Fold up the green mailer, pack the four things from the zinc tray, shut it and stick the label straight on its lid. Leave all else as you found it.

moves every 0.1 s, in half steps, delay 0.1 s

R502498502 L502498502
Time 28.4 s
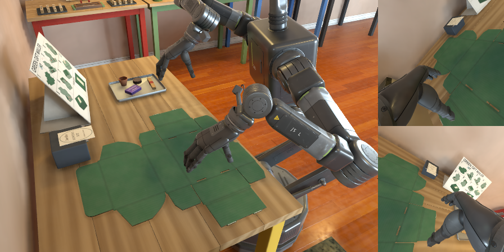C536 R486616489500600500401500486096t515488623i521606624m504606625r487607622l472604602e495566571 L513636400500600500599500513096t515512623i521394624m504394625r487393622l472396602e604625387

R502492502 L502492502
R504476502500500502500e506484499 L504476502e494498503
R504458502e512466499 L504458502500500502500e491486505
R506444503e516452500 L502442502e492470503
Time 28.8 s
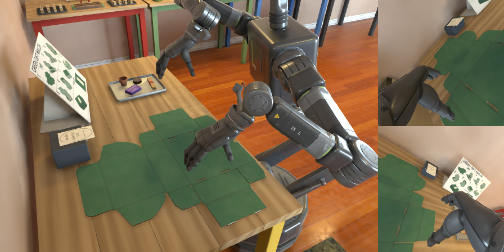C536 R486613489499600500401499486096t515488623i521606624m504606625r487607622l472604602e495566571 L513633400500600500599500513096t515512623i521394624m504394625r487393622l472396602e603625387

R503440504e516452502 L504440502e492460501
R502442502e516450502 L500442502e494456501
R500452502e514454500 L500452502e500456502
R500456502e512454499 L500454502e500458502
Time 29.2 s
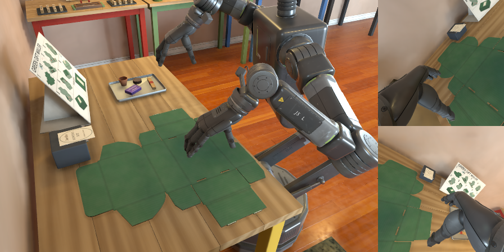C536 R487601489499600500401499486096t515488623i521606624m504606625r487607622l472604602e499555571 L514622400499600500599501513096t515512623i521394624m504394625r487393622l472396602e602617387

R498456502e512456499 L500454502e500460502
R498458502e510460499 L500458502e498464504
R498468502e506466499 L500468502e499470506
R498482502500500498500e504476498 L498480502e497484508
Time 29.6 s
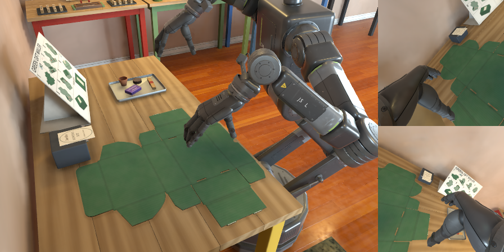C536 R487593489499600500401499486096t515488623i521606624m504606625r487607622l472604602e501547572 L514613400499600500599501513096t515512623i521394624m504394625r487393622l472396602e601609388

Le499496506
R500502502 L500500502500500498500
hold
hold
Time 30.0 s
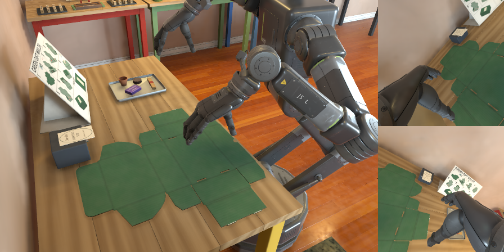C536 R486592489500600500401500486096t515488623i521606624m504606625r487607622l472604602e502543572 L513613399500600501599500513096t515512623i521394624m504394625r487393622l472396602e601606388

hold
B499501502
B496507511
B490517526
B483528544
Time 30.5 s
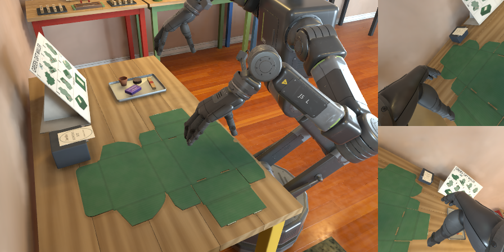C536 R487592487500600500401500485096t515488623i521606624m504606625r487607622l472604602e502543570 L515612398500600500599499514096t515512623i521394624m504394625r487393622l472396602e603606388

B476537558
B472542568
L506498499500500502500 B471543569
B473541566
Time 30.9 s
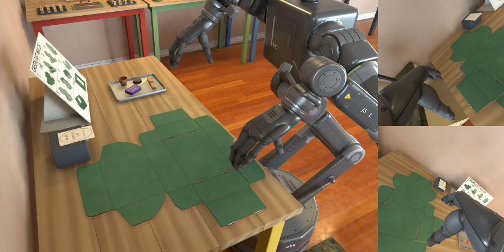C536 R504592459500600500404500471096t515488623i521606624m504606625r487607622l472604602e506543543 L545612376500600501596500529096t515512623i521394624m504394625r487393622l472396602e634607379

B477536557
B483526543
B491515524
hold
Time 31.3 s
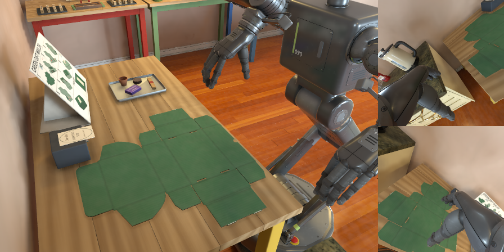C536 R529592432500600501411500455096t515488623i521606624m504606625r487607622l472604602e515543517 L583612357499600500590501545096t515512623i521394624m504394625r487393622l472396602e669606375

hold
hold
hold
hold
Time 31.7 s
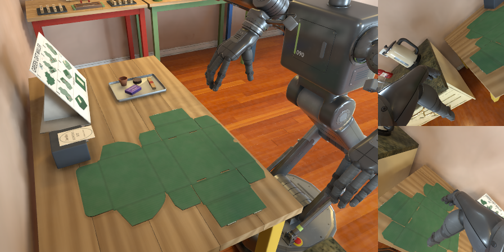C536 R529592432500600500411500454096t515488623i521606624m504606625r487607622l472604602e516544515 L584612357500600500589500546096t515512623i521394624m504394625r487393622l472396602e671606375

hold
hold
hold
L498496504
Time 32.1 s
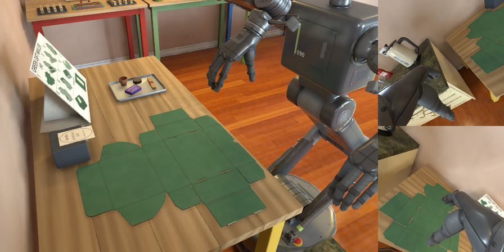C536 R530592430500600501411500454096t515488623i521606624m504606625r487607622l472604602e517543514 L585612356500600500589500546096t515512623i521394624m504394625r487393622l472396602e672606375

hold
hold
R502500500500500498500
R506502501499500494500
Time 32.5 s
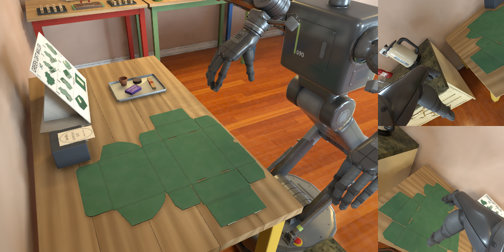C536 R530592431500600500411500454096t515488623i521606624m504606625r487607622l472604602e516543514 L585612356500600500589500546096t515512623i521394624m504394625r487393622l472396602e672606375

R514508502497500488500
R520514502496502481500e496508502
R530518502497502473500e496508502
R538520501496504467500e494512503
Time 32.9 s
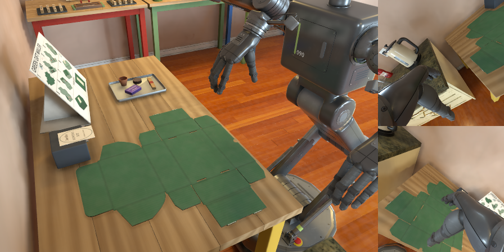C536 R533594430508600499411507454096t515488623i521606624m504606625r487607622l472604602e516545514 L585612356500600500589500546096t515512623i521394624m504394625r487393622l472396602e672606375

R546520500495506459500e491516505
R554518501494508453500e489520509
R561512499492508447500e489520511
R571508498493512439500e487528508
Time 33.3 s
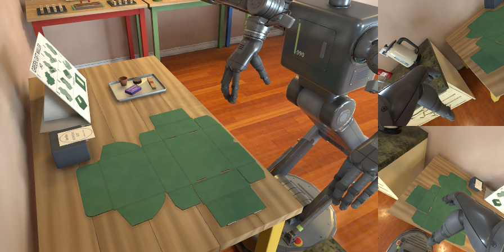C536 R543598430534594495414529457096t515488623i521606624m504606625r487607622l472604602e514548516 L585612356500600500589500546096t515512623i521394624m504394625r487393622l472396602e672606375

R575496497494516431500e487530508
R575486495495520425500e485538510
R573470493496524419500e484536516 Le500500500
R567456492498528415500e486536514
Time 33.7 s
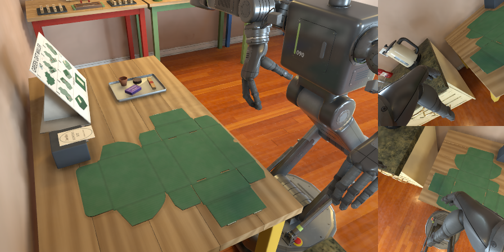C536 R559597428572568486432563463096t515488623i521606624m504606625r487607622l472604602e511554518 L585612356500600500589500546096t515512623i521394624m504394625r487393622l472396602e672606375

R558442489501532409500e486540516
R542426483504536404500e486546518
R523418479508540400500e485550522
R499412476512542399500e487548525
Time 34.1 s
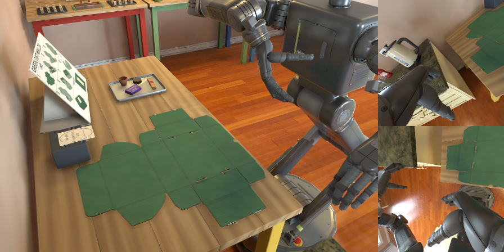C536 R572584425593515467475593474096t515488623i521606624m504606625r487607622l472604602e508562522 L585612356500600500589500546096t515512623i521394624m504394625r487393622l472396602e672606375

R473412473519544393500e489548525
R447416469523544392500e491548525
R421428468525546390500e493550527
R399446470530546389500e494552530
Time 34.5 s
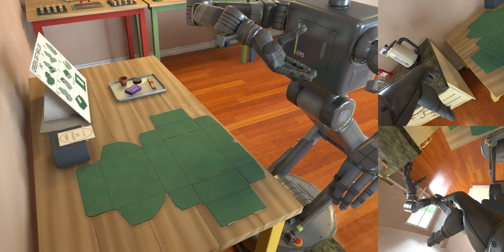C536 R567564417568460438539591484096t515488623i521606624m504606625r487607622l472604602e506571527 L585612356500600500589500546096t515512623i521394624m504394625r487393622l472396602e672606375

R378470473534544385500e496552532
R367496480538542386500e498550530
R361524485540540386500e500552532
R364552494542538386500e502552532
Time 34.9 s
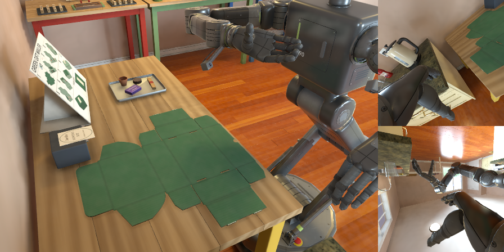C536 R542557410504448415589541479096t515488623i521606624m504606625r487607622l472604602e505581533 L585612356500600500589500546096t515512623i521394624m504394625r487393622l472396602e672606375

R373576503544536388500e502546531
R386598512545534391500
R403614523545532393500
R420626533547530395500e510546531
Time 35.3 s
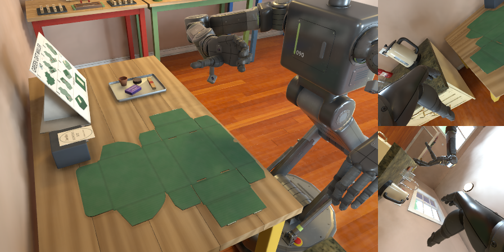C536 R514573410456494410588478458096t515488623i521606624m504606625r487607622l472604602e505589540 L585612356500600500589500546096t515512623i521394624m504394625r487393622l472396602e672606375

R434636542548530403500e511542529
R447646554551532411500e511540527
R456640561551532428500e511536526
R466630564553526442500e512534520
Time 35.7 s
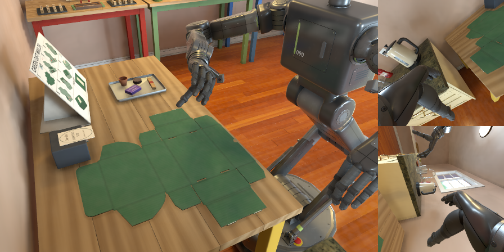C536 R499603418455555430548448429096t515488623i521606624m504606625r487607622l472604602e507598547 L585612356500600500589500546096t515512623i521394624m504394625r487393622l472396602e672606375

R476610566550518456500e510526513
R484600567546514465500e509524511
R492584566542510471500e509520511
R498574564540508473500e509520509
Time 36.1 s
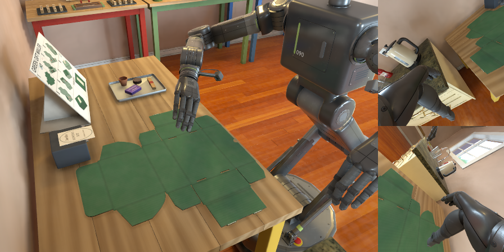C536 R494629432472587461520465408096t515488623i521606624m504606625r487607622l472604602e509604550 L585612356500600500589500546096t515512623i521394624m504394625r487393622l472396602e672606375

R505560561535504476500e507516507
R509554558531502478500e507514507
R512542552526500481500e505512507
R513532544522500483500e505510505
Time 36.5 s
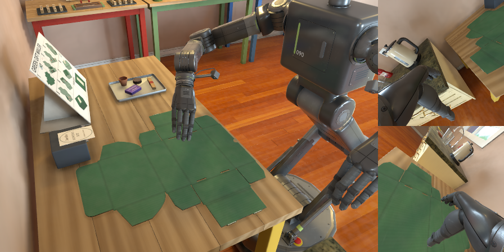C536 R496643446488598485512487402096t515488623i521606624m504606625r487607622l472604602e511607552 L585612356500600500589500546096t515512623i521394624m504394625r487393622l472396602e672606375

R510524535518500486500e503508504
R509518527513498490500e504506502
R506512521509498493500
R505504513505500495500
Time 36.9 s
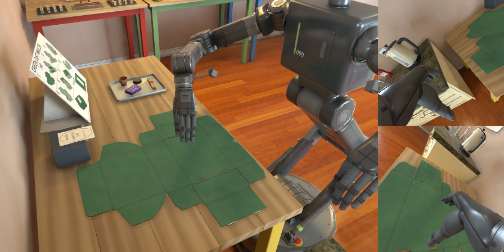C536 R498649453498600498511498401096t515488623i521606624m504606625r487607622l472604602e512609553 L585612356500600500589500546096t515512623i521394624m504394625r487393622l472396602e672606375

R501500506
hold
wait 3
R500496502
hold
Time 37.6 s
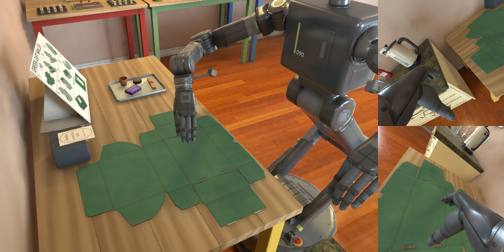C536 R499650455500600500511500401096t515488623i521606624m504606625r487607622l472604602e512609553 L585612356500600500589500546096t515512623i521394624m504394625r487393622l472396602e672606375

hold
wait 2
Li499500500m500508500r500502501
Li497500500m500530494r500525500l501510505
Li495500500m501553474r501555484l504540505
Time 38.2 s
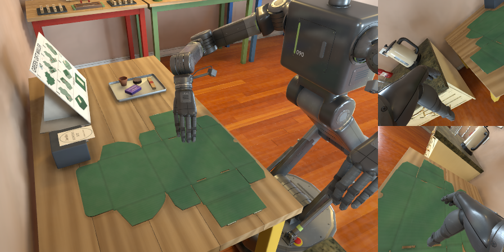C536 R499650455500600500511500401096t515488623i521606624m504606625r487607622l472604602e512609553 L585612356500600500589500546096t515512623i521394624m504398625r487394622l472396602e672606375

Li495500500m502552453r502560458l507563484
Lm502532456r502540445l506553458
Lr501514460l502526457
Lr501502483l501504471
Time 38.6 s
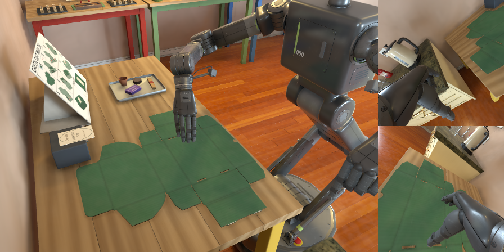C536 R499650455500600500511500401096t515488623i521606624m504606625r487607622l472604602e512609553 L585612356500600500589500546072t515512623i515395624m506456579r489459576l478462579e672606375

Lr501500496l500499489
hold
Rm500499500 Lr500500499l501500498
Ri498500500m500488501r500494501l500499501
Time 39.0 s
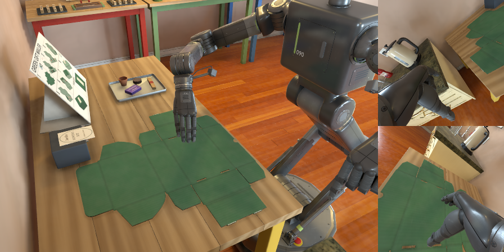C536 R499650455500600500511500401096t515488623i521606624m504606625r487607622l472604602e512609553 L585612356500600500589500546072t515512623i515395624m506457575r490460567l478461560e672606375

Ri496500500m500457488r500467498l502482507
Ri495500500m501442464r502438474l505451500
Ri496500500m502454454r502443453l507437474
Rm502478464r503467451l505455455
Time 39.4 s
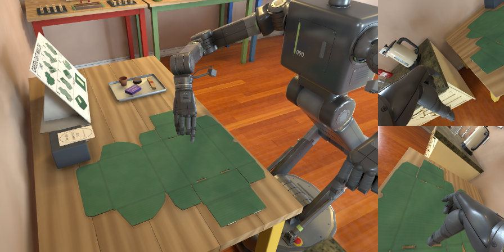C536 R499650455500600500511500401077t515488623i517605624m505555604r487557610l474570609e512609553 L585612356500600500589500546072t515512623i515395624m506457575r490460566l479461560e672606375

Rm501495484r502492471l503482458
Rm501498493
Rm500500495l501500496
Rr500501496l501501497
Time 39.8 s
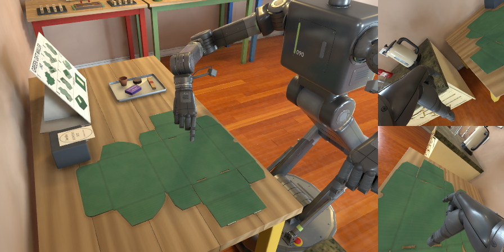C536 R499650455500600500511500401072t515488623i515605624m506544577r490539570l478538562e512609553 L585612356500600500589500546072t515512623i515395624m506457575r490460566l479461560e672606375

Rr500501496
R500500502t500504501i500491502 L489504507500504500500t500496501i500509502
R500508502t500509502i500486502 L455518521500518502500t500491502i500515502
R500516502t500511501i500484497 L423532533500532502500t500489501i500516497
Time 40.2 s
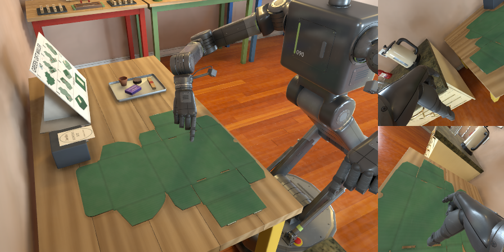C536 R499650455500600500511500401067t515490624i515601625m506544574r490540567l479539560e512609553 L584613356500600500590500544067t515510624i515399625m506457575r490460566l479461560e672606375

R500520502t500512500i500488493 L409540537500538502500t500488500i500512493e467460470
R500518502t500510496i500490486 L409540535500536504500t500490496i500510486e447490475
R500518502t500510490i501491485 L407542537502536504500t500490491i501509486e425534485
R500518502t501513483i500496492 L403540539501540506500t501487483i500504492
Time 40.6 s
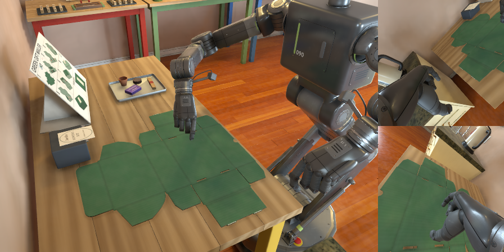C536 R499654455500600500511500401043t515505623i516582615m506544574r490540567l479539560e513611553 L566621363499600500598501520043t515495623i515418615m506457575r490460566l479461560e665599370

R500520502t501510487i500499498 L402542541502540504500t501490487i500501498
R502518502t500508501i501492497m500500499r500500498l500500499 L402542543500540504500t500493500i501507496m500500498r500500499l500499499
R502516504t499499501i500498498m500499500r500500499l500499500 L404540541500538504500t499502501i501502498m500500499r500499500l500499500
R502516504t499501500i500498500 L406540541499538506500t499499500i500502500r500500499
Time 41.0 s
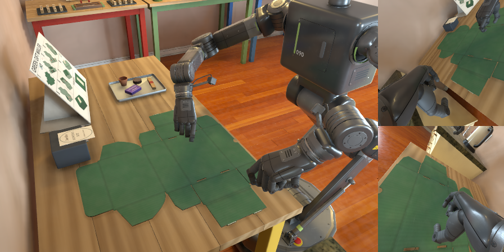C536 R499658455500600500512500401028t517516613i516575608m506544574r490540566l479540559e514612553 L546631371497600502600503492028t516484612i516425608m506457574r490460566l479461559e645611369

R500516502t500499494i500504500m500500501l500500501 L407540539499538506500t500500494i500497500m500500501r500500501
R500514502i500502499 L406540541500540504500t500499495l500501500
R500512502t500500497i500501499 L407540539500538504500i500499499
R502512502 L407540539500538504500
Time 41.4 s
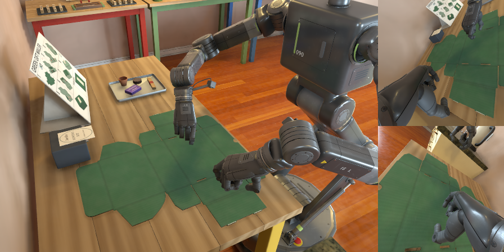C536 R499661455500600500511500401030t516516608i516578607m506543575r490540566l479539560e514614553 L527639379496600504594505465029t516484608i516423607m506457574r490460566l479461560e625618374

R504512502 L409540537500538504500
R502512502 L407540539500538504500
R502510502 L407540537500538504500
R502510500 L415538534500536504500
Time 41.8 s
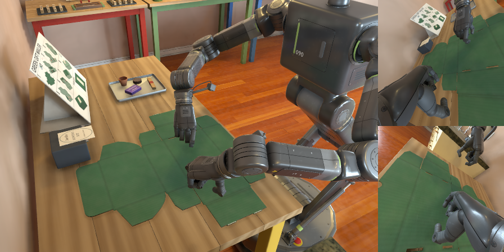C536 R499664455500600500511500401029t516516607i516578608m506544575r490540566l479539560e515615553 L507648386495600505581507442030t516484607i516423608m506457574r490460566l479461560e604618381

R502510500 L449522520500522504500
R502512500 L483508508
R502516500
R504520500
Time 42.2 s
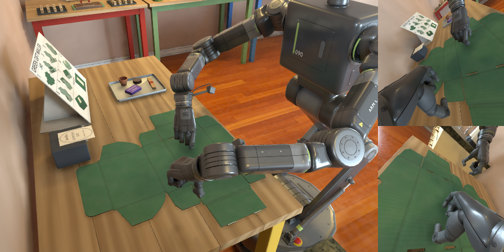C536 R499667455500600500512500401029t516516607i516578608m506544575r490540566l479539560e516616553 L498652390494600506572509431030t516484607i516423608m506457574r490460566l479461560e590614388

R502524500
R500524502
hold
hold
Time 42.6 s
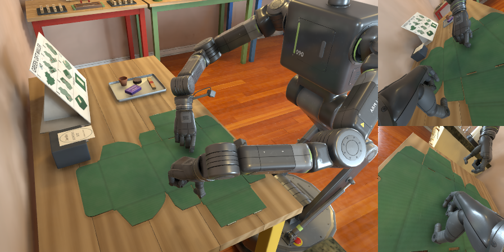C536 R499670455500600500511500401029t516517607i516578607m506544575r490540566l479539560e517618553 L498652390493600506572509432030t516484607i516423608m506457574r490460566l479461560e590614388

hold
Rt499499500
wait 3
L502496500
Ri499501500
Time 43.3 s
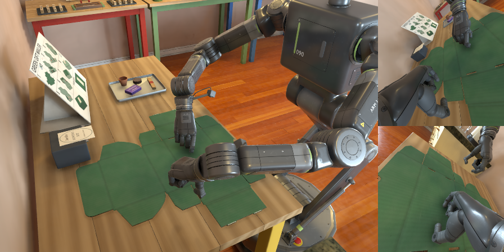C536 R499670455500600500511500401029t516516607i516577607m506544575r490540566l479539560e516618552 L498652390493600506572509432030t516484607i516423608m506457574r490460566l479461560e590614388

Ri499501501
hold
hold
L496534498
Rt498499501 L493570493
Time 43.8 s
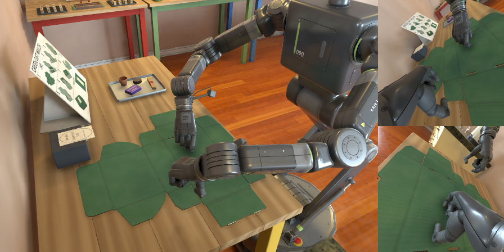C536 R499670455500600500511500401029t516516607i516577607m506544575r490540566l479539560e516618552 L498652390493600506572509432030t516484607i516423608m506457574r490460566l479461560e590614388

L493582493
Ri499502501 L492564497
Rt498498500 L496544500
L498530504
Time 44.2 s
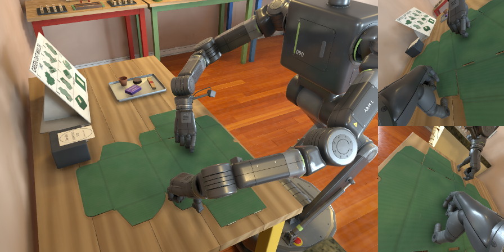C536 R499670455500600500511500401029t516516607i516577607m506544575r490540566l479539560e516618552 L497667389494600506572509432030t516484607i516423608m506457574r490460566l479461560e587616392

L495514509
L490502515
L492492513
R500516504 L495484507
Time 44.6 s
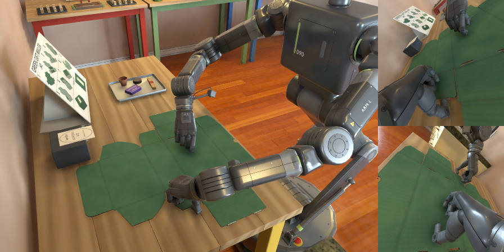C536 R499670455500600500511500401030t516516607i516577607m506544575r490540566l479539560e516618552 L496670391494600506572509432030t516485607i516423608m506457574r490460566l479461560e586617394

L497472508
L495462509t501498499
Rt499499500 L492454517
Ri499503501 L487452523
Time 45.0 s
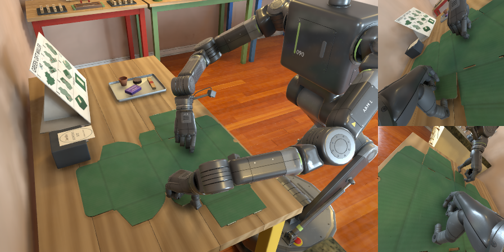C536 R499670455500600500511500401030t516516607i516577607m506544575r490540566l479539560e516618552 L496665392494600506573509432031t515485608i516423608m506457574r490460566l479461560e587617393

L484452532
L481456540t502497499
L478462550
Rt499500500 L473472555
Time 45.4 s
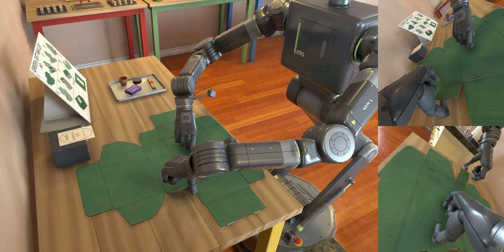C536 R499670455500600500511500401030t516516607i516578607m506544575r490540566l479539560e516618552 L493655397493600506572509432029t515484607i516423608m506457574r490460566l479461560e586615393

L471486559t501499499
L468498563
L468514567
L468528567
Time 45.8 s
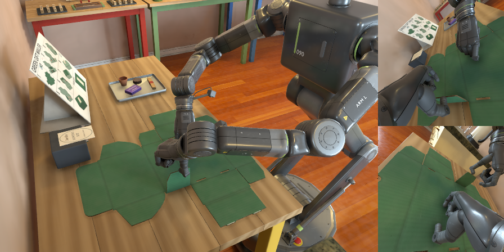C536 R499670455500600500511500401030t516516607i516579607m506544575r490540566l479539560e517618552 L487651409493600506572509432027t517481606i516423608m506457574r490460566l479461560e581614397

Rt499499501 L468544565t500502500
Ri499501502 L469552559
L476566546t500502500
Ri499501501 L486568529
